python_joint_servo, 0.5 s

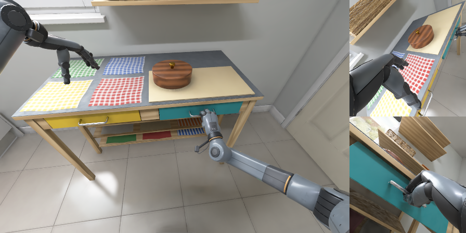R joints 25 46 -57 81 -86 -48 141, 660 -145 700, 89 11 -43, 43 6 90, 0, tips 17 43 122, 24 53 123, 6 49 124, -13 42 57. L joints 43 69 -9 103 80 -88 7, 602 331 971, 0 0 -100, -91 42 0, 96, tips 17 13 122, 29 -106 123, 6 -107 125, -18 -107 121. Torso joints 462. Base. Head 0 45. Camera 133 0 1219, 71 0 -71, 0 -100 0
right.servo_j([0.444, 0.799, -1.001, 1.420, -1.493, -0.831, 2.464])
right.gripper.move(0.000)
right.move_thumb(0.017, 0.043, 0.122)
right.move_index(0.024, 0.053, 0.123)
right.move_middle(0.006, 0.049, 0.124)
right.move_ring(-0.013, 0.042, 0.057)
left.servo_j([0.756, 1.204, -0.150, 1.797, 1.391, -1.534, 0.131])
left.gripper.move(0.096)
left.move_thumb(0.017, 0.013, 0.122)
left.move_index(0.029, -0.106, 0.123)
left.move_middle(0.006, -0.107, 0.125)
left.move_ring(-0.018, -0.107, 0.121)
torso.move(0.462)
base.move(0.000, 0.000, 0.000)
head.move(-0.002, 0.785)

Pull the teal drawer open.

right.servo_j([0.425, 0.816, -0.995, 1.457, -1.489, -0.841, 2.448])
right.move_thumb(0.022, 0.070, 0.109)
right.move_index(0.023, 0.039, 0.117)
right.move_middle(0.006, 0.037, 0.116)
right.move_ring(-0.013, 0.043, 0.057)
left.servo_j([0.751, 1.206, -0.145, 1.803, 1.393, -1.534, 0.132])
head.move(0.000, 0.785)
